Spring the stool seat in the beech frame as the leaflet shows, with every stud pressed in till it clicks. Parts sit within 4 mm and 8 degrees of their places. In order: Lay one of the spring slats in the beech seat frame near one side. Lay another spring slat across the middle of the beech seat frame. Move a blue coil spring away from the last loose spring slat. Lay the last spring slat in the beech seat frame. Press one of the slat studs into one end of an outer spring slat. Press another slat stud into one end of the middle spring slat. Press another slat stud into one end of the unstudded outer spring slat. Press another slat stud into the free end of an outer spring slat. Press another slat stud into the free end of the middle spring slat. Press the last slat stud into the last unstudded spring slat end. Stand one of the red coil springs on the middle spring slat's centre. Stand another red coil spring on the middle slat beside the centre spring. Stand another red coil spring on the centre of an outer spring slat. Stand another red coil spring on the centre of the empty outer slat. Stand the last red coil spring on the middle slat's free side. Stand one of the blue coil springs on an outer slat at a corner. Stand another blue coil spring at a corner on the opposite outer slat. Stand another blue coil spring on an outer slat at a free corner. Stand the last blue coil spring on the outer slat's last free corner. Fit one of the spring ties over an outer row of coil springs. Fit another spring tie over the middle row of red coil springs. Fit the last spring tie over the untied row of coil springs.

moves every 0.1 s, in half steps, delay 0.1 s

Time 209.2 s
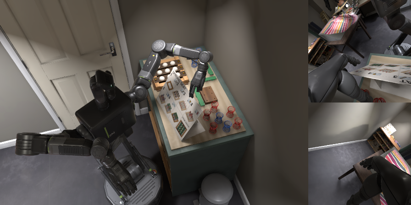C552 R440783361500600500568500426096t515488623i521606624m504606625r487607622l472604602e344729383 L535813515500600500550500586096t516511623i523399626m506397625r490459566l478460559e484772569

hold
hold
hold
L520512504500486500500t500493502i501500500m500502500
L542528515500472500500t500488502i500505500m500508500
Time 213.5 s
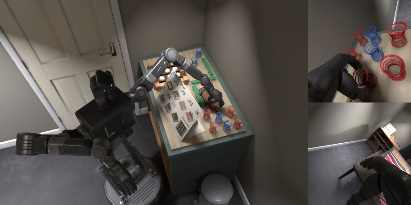C552 R440783361500600500568500426096t515488623i521606624m504606625r487607622l472604602e344729383 L576878533500600500415500553055t515488624i523418626m506418626r490460566l478460559e497783563

Lt500496500i500501500m500502500r500499499
Lt501493499i500502499m500502499r500499498l501500498
Lt501487498i500505499m500505498r500500497
L499496496r500500497l501500497
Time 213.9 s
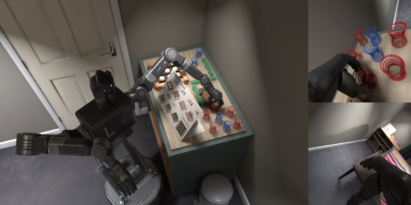C552 R440783361500600500568500426096t515488623i521606624m504606625r487607622l472604602e344729383 L576878533500600500415500553042t515481624i523424625m506424625r490459565l479460558e497782563

L499492496t500487498i499508499m500508498r500500497
L501480496t500487498i499509499m500508498r500500497l500500498
L500460498m500508498r500500497l500500498
L500434500t501486497r500500497l500500498
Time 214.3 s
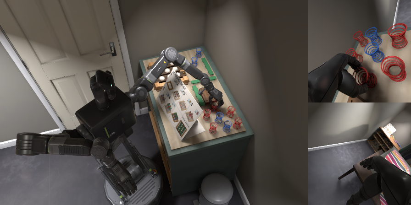C552 R440783361500600500568500426096t515488623i521606624m504606625r487607622l472604602e344729383 L576876533500600500415500553040t515480624i524425625m506425625r490460561l479460555e497782563

L501410504500500502500i499507499r500500497l500499498
L497398522502502502500
L485398550503504505500r500499498l500499498
L472420580503504505500
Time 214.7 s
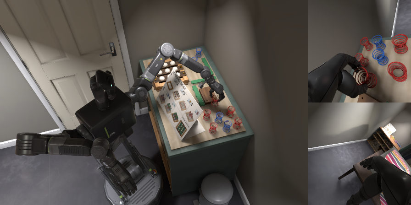C552 R440783361500600500568500426096t515488623i521606624m504606625r487607622l472604602e344729383 L575859536499600501416499554040t515480624i523425625m506425625r490460558l479459553e492774565

L461456604503504507500
L450486616503504507500r499499499l500499499
L443504617505504507500e448526533
L436510613505504505500e446526531
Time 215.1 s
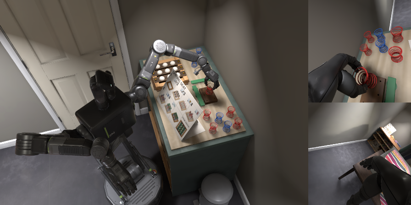C552 R440783361500600500568500426096t515488623i521606624m504606625r487607622l472604602e344729383 L568851554496600503417495556040t515480624i523425625m506425625r490459557l478459552e481772570

L431510606505504505500r500498499e444534531
L426508604503504505500
L422508602502504502500
L416508602500504500500
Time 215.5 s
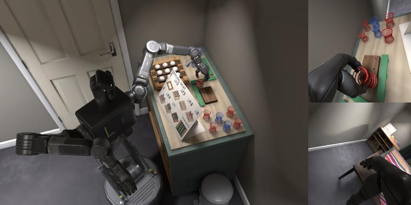C552 R440783361500600500568500426096t515488623i521606624m504606625r487607622l472604602e344729383 L553854579492600505419491558040t515480624i523425625m506425625r490457556l478458551e469778577

L413508597
L411508597498504498500e446530513
L409506595498504498500e453530510
L408506592497504495500e459536509
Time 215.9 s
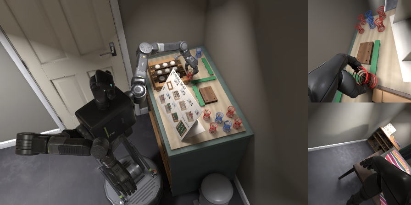C552 R440783361500600500568500426096t515488623i521606624m504606625r487607622l472604602e344729383 L535856600494600504421493561040t515480624i523425625m506425625r490457556l478458551e457784580

L406506592497504495500e468538507
L404508589497504495500e477538503
L401506587497502497500e491542504
L403506579497502497500e502540500
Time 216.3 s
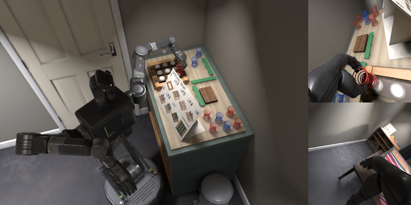C552 R440783361500600500568500426096t515488623i521606624m504606625r487607622l472604602e344729383 L519858616498600502422497563040t515480624i523425625m506425625r490457556l478458551e449791581

L405506567497502497500e513534499
L418506547
L430506528
L452504512
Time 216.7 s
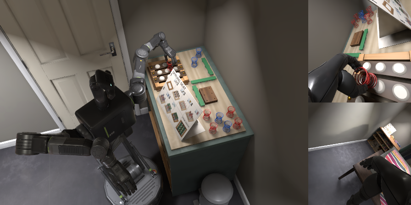C552 R440783361500600500568500426096t515488623i521606624m504606625r487607622l472604602e344729383 L499860631500600499423501564040t515480624i523425625m506425625r490457556l478458551e450798582

hold
hold
L501496494
hold
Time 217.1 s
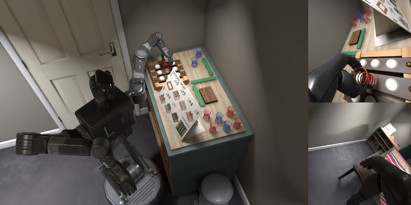C552 R439783361500600500568500426096t515488623i521606624m504606625r487607622l472604602e344729383 L494861632500600500423500564040t515480624i523425625m506425625r490457556l478458551e448799582

hold
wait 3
L499494496
hold
hold
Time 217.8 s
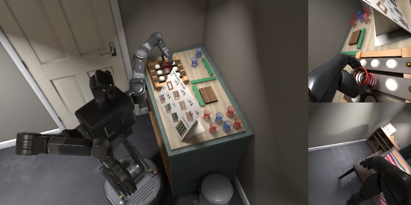C552 R440783361500600500568500426096t515488623i521606624m504606625r487607622l472604602e344729383 L494861632499600500423500564040t515480624i523425625m506425625r490457556l478458551e448799582

hold
L499508494
L500520492498500498500
L500524492
L499520494
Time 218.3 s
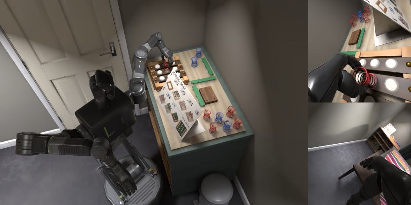C552 R440783361500600500568500426096t515488623i521606624m504606625r487607622l472604602e344729383 L494863632500600499423500563040t515480624i523425625m506425625r490457556l478458551e448800582

L499514496
L499510496
hold
hold
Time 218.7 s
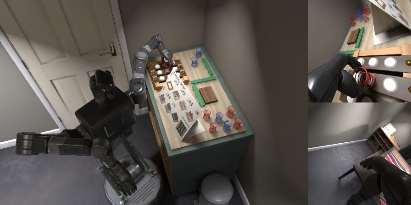C552 R440783361500600500568500426096t515488623i521606624m504606625r487607622l472604602e344729383 L494866632501600499423501564040t515480624i523425625m506425625r490457556l478458551e449803581

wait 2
Lt502489498i500506499m500505499
Lt500496500i500502500m500502500
Lt500501500i500499500m500499500
Lt500501500i500499500m500499500
Lt500502500i500498500m500498500
Lt500502500i500497500m500498500
Lt500506500i500495500m500494500r500501501l500501501
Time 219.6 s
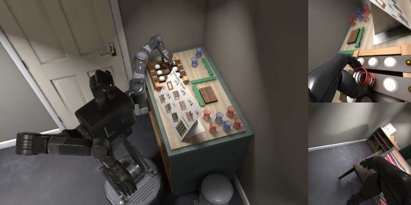C552 R440783361500600500568500426096t515488623i521606624m504606625r487607622l472604602e344729383 L494867631500600499423501564044t515482624i524423626m506423625r490457556l478458551e449803581

Lt500508500i500492500m500492500r500501502l500500503
Li500494500r500502506l501502505
Lr500501504l500501503
Lr500501507l501502505
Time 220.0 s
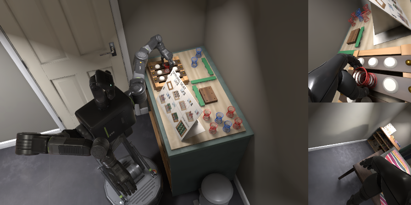C552 R440783361500600500568500426096t515488623i521606624m504606625r487607622l472604602e344729383 L494867631501600499423501564059t514490624i524416626m506416625r490459560l478460555e449803581

Lr500501505
Lr500501503
L501494496r500500502l500500502
L501488496r500500501l500500501
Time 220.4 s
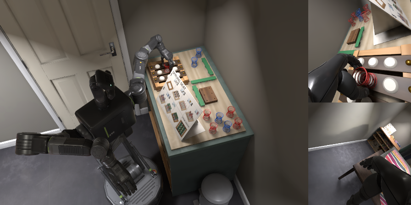C552 R440783361500600500568500426096t515488623i521606624m504606625r487607622l472604602e344729383 L494867631501600499423501564060t515491624i524415626m506415625r490460565l479461559e449803581

L501472494500502500500
L503456486500506500500
L517454459502514500500
L536462428502524500500e461450500
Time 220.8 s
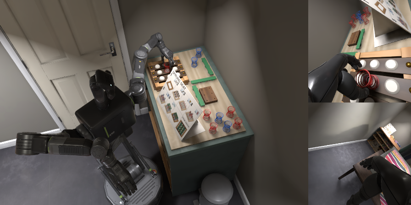C552 R440783361500600500568500426096t515488623i521606624m504606625r487607622l472604602e344729383 L495861630500600499424501566060t515491624i524415626m506415625r490460566l479461560e448801582

L553476399500534500500e472456498
L562488385500540500500e494470501
L568498378500546500500e508482500
L568502378500548500500e526488502
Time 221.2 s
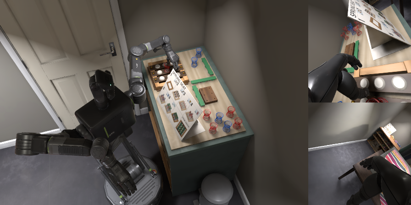C552 R439783361500600500568500426096t515488623i521606624m504606625r487607622l472604602e344729383 L505857611500600500442500582060t515491624i524415626m506415625r490460566l479461560e442792581

L568506380498550500500e541496501
L568504378498552500500e551496499
L566504379500554500500e562498497
L563506381500556500500e571500493
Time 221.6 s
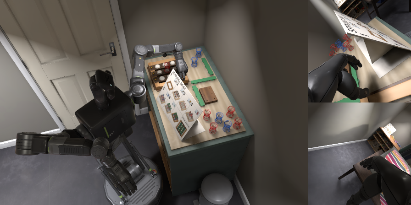C552 R440783361500600500568500426096t515488623i521606624m504606625r487607622l472604602e344729383 L519859588499600500474500597060t515491624i524415626m506415625r490460566l479461560e449790581

L563506383500556498500
L563506383500554500500
L562504385500552500500
L565506381498554500500
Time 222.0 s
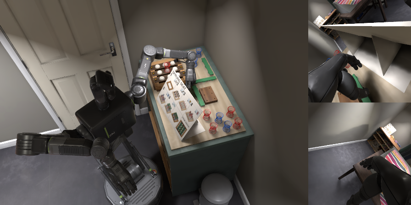C552 R440783361500600500568500426096t515488623i521606624m504606625r487607622l472604602e344729383 L532861565499600501512499599060t515491624i524415626m506415625r490460566l479461560e464790580

L565506381498552500500
L568506380500552500500
L566508379500550498500
L566512379500546498500
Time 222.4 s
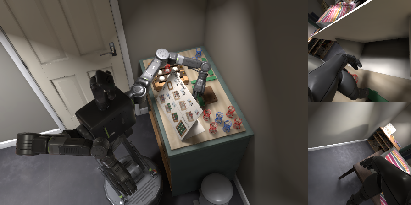C552 R440783361500600500568500426096t515488623i521606624m504606625r487607622l472604602e344729383 L545862542500600500546500589060t515491624i524415626m506415625r490460566l479461560e485793572

L562516389500540498500
L553520401500534500500
L539526425500528500500
L526528446500520500500
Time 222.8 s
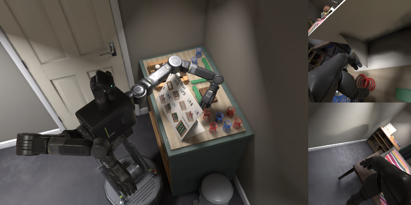C552 R440783361500600500568500426096t515488623i521606624m504606625r487607622l472604602e344729383 L557866521500600500568500573060t515491624i524415626m506415625r490460566l479461560e505797558

L514518472
L505506489500504498500
hold
hold
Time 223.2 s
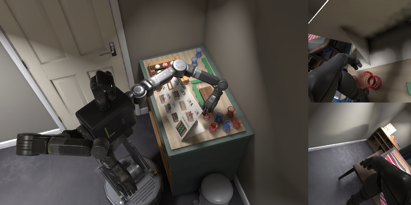C552 R440783361500600500568500426096t515488623i521606624m504606625r487607622l472604602e344729383 L560870516500600500573500568060t515491624i524415626m506415625r490460566l479461560e511799551

hold
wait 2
L500498500
hold
hold
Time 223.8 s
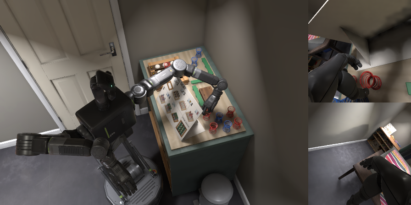C552 R440783361500600500568500426096t515488623i521606624m504606625r487607622l472604602e344729383 L560870516501600500573500568060t515491624i524415626m506415625r490460566l479461560e511799551

L498500500
hold
hold
L502514498
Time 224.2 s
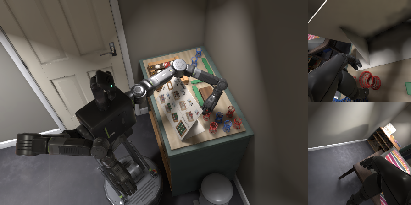C552 R440783361500600500568500426096t515488623i521606624m504606625r487607622l472604602e344729383 L560870516500600500573500568060t515491624i524415626m506415625r490460566l479461560e511799551

L502530498
L502536498500500502500
L500530500
L500522498
